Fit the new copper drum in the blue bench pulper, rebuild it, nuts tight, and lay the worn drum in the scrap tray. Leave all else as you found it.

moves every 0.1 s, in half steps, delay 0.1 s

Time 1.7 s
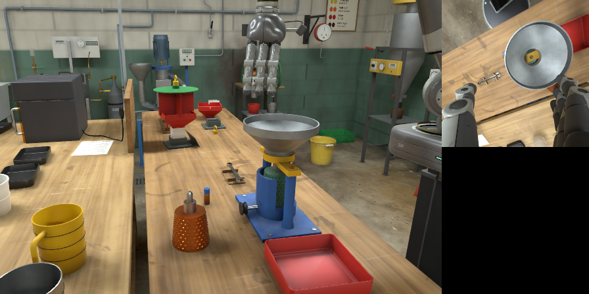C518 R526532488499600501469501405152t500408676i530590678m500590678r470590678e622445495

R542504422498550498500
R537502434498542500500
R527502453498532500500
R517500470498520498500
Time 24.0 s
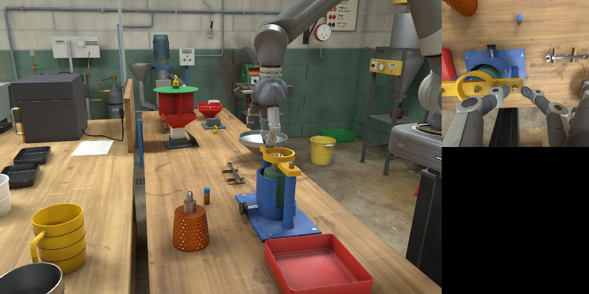C518 R529572493500600500507500600022t500476676i530624657m500521678r470625657e612449487

R502500500500602500500t500505500
R502502500502594500500t500505500m500496500
R500502500502558500500t500505500m500495500
R500504500500520500500t500505500
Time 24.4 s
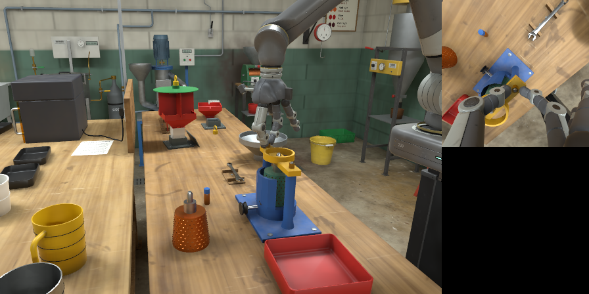C518 R530572493500600500567500574014t500480676i530624657m500518678r470625657e612449484

Rt500505500m500495500
R500502500500492500500t500502499m500497499
R500502500500456500500t500506497i500496504m500491496r500496503
R500502502500416500500t500510496i500493506m500484493r500493506
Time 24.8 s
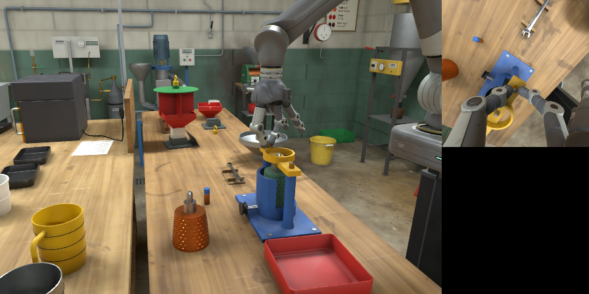C518 R529573493500600500572500569009t500483676i530624657m500516679r470625657e611449484

R500502502500400500500t500511495i500493506m500483492r500493506e500500520
R500500500500398500500i500492506m500483493r500492506
R498500500500398500500i500492506r500492506
R498500500500398500500i500492506r500492506
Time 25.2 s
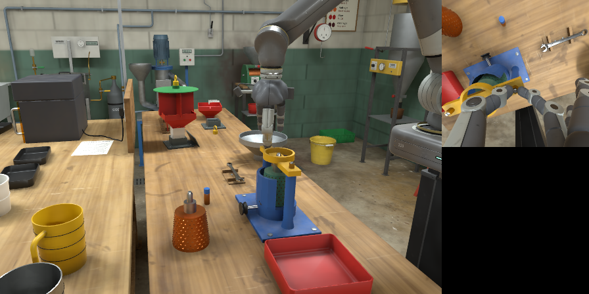C518 R529573493500600500500500600007t500484675i530616664m500514677r470615665e612449488

R498500502500398500500i500492505r500492505
R498502502500398500500i500492505r500492505
R498500500500398500500i500492505r500493504
R498500500500398500500i500492505r500493504
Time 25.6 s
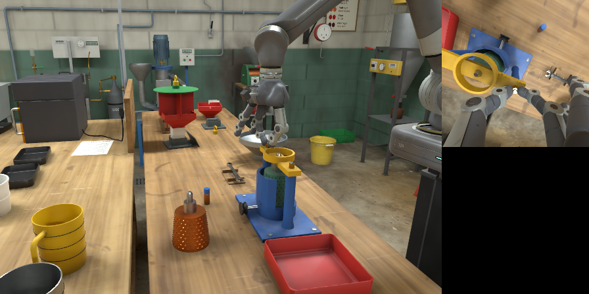C518 R529573493500600500437500578007t500483675i530607670m500514677r470606671e612449490

R498502500500398500500
R498500500500398500500i500497501r500495502
R498500500500398500500e500502520
R498502500500396500500i500499500r500497501
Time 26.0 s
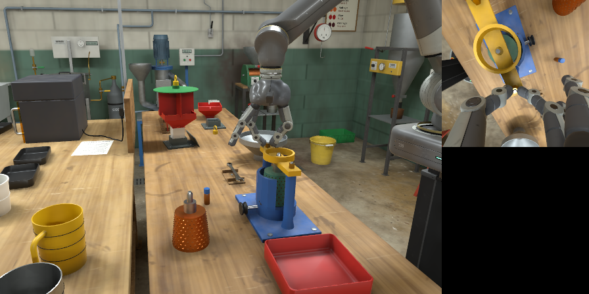C518 R529573492500600500401500511007t500483675i530599675m500514677r470599674e612449493

R498502500500398500500i500497501r500496501
R498500498500406500500
R498500500500442500500i500496501r500498501
R498502500500480500500
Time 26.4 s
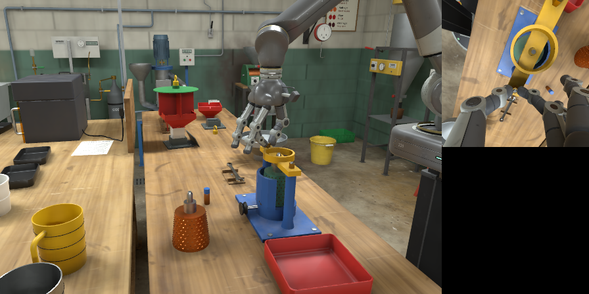C518 R529573492500600500424500435007t500483675i530596676m500514677r470594676e612450497

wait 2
R498500500t500509497m500488495
Rt500503499m500496499
R498498500t500499500m500501500
R498496500500508500500t500498500m500502500
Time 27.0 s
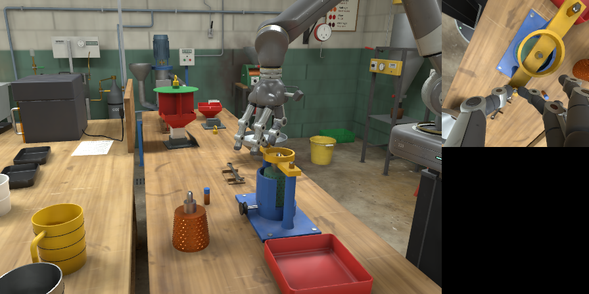C518 R529573492500600500427500432008t500483676i530594676m500514678r470594676e612450497

R498498500500544500500t500497500m500503500
R498498500500582502500t500496500m500504500
R500500498500600502500t500495500i500513493m500505500r500515492
R502500500500602500500i500517491r500520489
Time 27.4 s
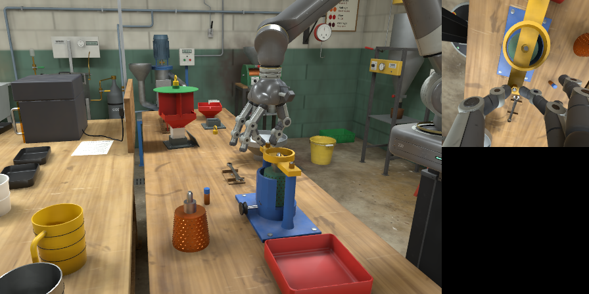C518 R529572493500600500405500468016t500479676i530594676m500518678r470595676e612449495

R500500502500602500500t500498500i500522487r500522486
R500500502500602500500r500515489
R500500500500602500500i500511493m500501500r500511492
R500498500500602500500i500508494r500507495e501498494
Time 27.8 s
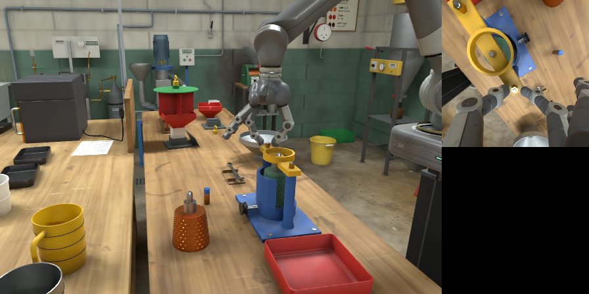C518 R529572493500600500410500544021t500476676i530617663m500521678r470619661e612449492

R500498500500602500500i500506495r500504497
R500500502500602500500
R502500500500602500500
R502500498500602500500
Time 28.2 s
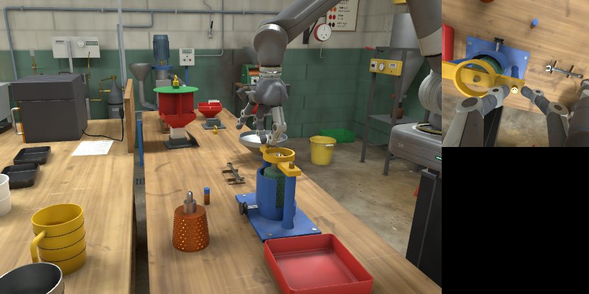C518 R529572493500600500478500598022t500476676i530624657m500521678r470624657e612449489

R502500500500602502500
R500502500500600500500t500504500m500497500
R500502500500600500500t500505500m500496500
R500502500500594500500t500505500m500496500
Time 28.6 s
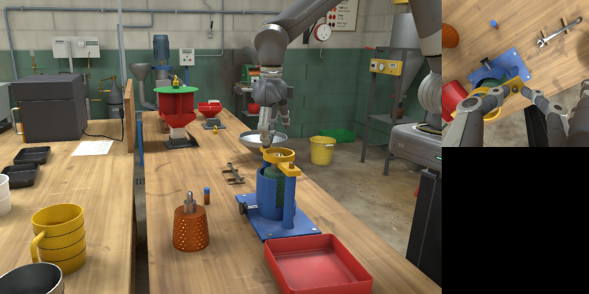C518 R529572493500600499544500590019t500478676i530625657m500520678r470624657e612449486

R502502500502558500500t500505500m500496500
R502502500500520500500t500505500m500496500
R500502500t500505500m500496500
R500502500500492500500t500501500m500499500
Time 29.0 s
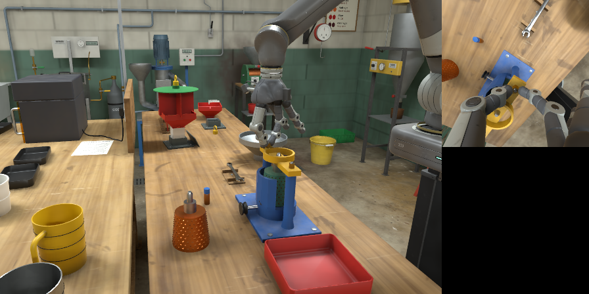C518 R529573493500600500574501568010t500483676i530625657m500516678r470624657e612449484

R500502500502456500500t500504498i500498502m500493497r500499501
R500502502500416500500t500509496i500493506m500487494r500495504
R500502502500400500500t500511495m500483493r500491508
R500502502500398500500i500492506e498500520
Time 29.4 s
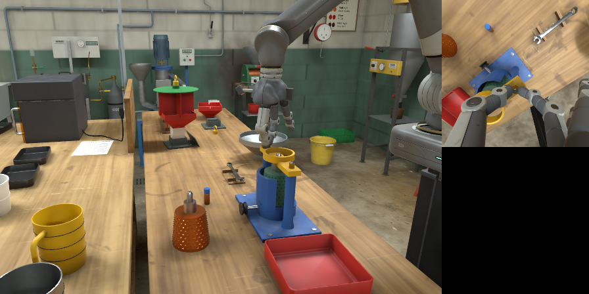C518 R529573493500600500529500596007t500484676i530620661m500514677r470620661e612449486

R500502500500398500500t500511495i500492506r500492506
R498502502500398500500i500492506r500492506
R498500500500398500500i500492505r500492505
R498500500500398500500i500492505r500493505
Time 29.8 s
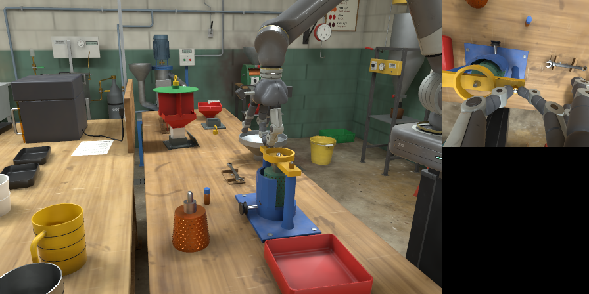C518 R529573493500600500462500593007t500484675i530612667m500514677r470611668e612449489

R498502500500398500500i500492505r500495503
R498502500500398500500i500492505r500496503
R498500500500398500500i500492504r500499500
R498500500500398500500
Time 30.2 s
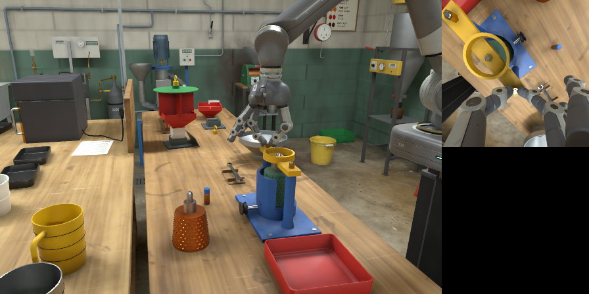C518 R529573492500600500408500539007t500484675i530602673m500514677r470606672e612449492

R498502500500398500500r500502499
R498502500500398500500i500496501e500504520
R498500500500398500500
R498500500500404500500t500508497i500499501m500488495r500503498
